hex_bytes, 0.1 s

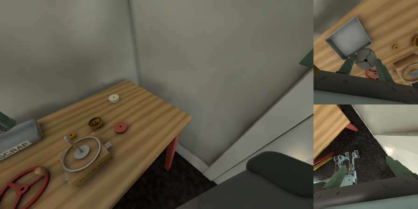R 319 63 201, 0 100 0, 93 0 35, 110. L -500 266 199, 1 100 0, 100 -1 3, 57. Base. Camera 407, 0 68 73, 100 0 0

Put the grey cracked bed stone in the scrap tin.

80080080080080080000083E7218928098097B39DE800800800
